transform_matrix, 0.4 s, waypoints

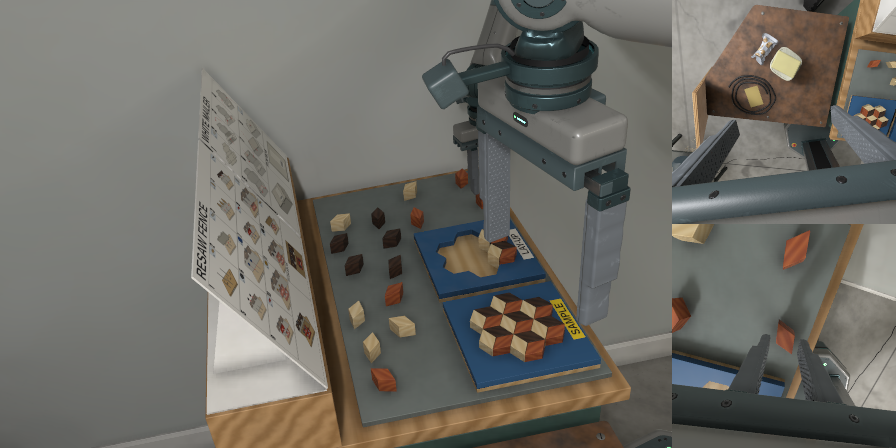R 200 -597 72, 0 0 -100, -99 11 0, 39. L 646 197 550, 0 0 -100, 0 -100 0, 128. Base. Camera 965 610 955, -26 -79 -56, -91 39 -13
right matrix: -0.107 -0.994 0.000 0.200 -0.994 0.107 0.004 -0.597 -0.004 0.000 -1.000 0.072; gripper: 0.039
left matrix: 1.000 0.001 -0.002 0.646 0.001 -1.000 0.001 0.197 -0.002 -0.001 -1.000 0.550; gripper: 0.128
base: 0.000 0.000 0.000

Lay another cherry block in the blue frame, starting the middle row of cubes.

right matrix: -0.099 -0.995 -0.001 0.199 -0.995 0.099 0.003 -0.599 -0.003 0.001 -1.000 0.044
left matrix: 1.000 0.001 -0.002 0.647 0.001 -1.000 0.000 0.197 -0.002 0.000 -1.000 0.549
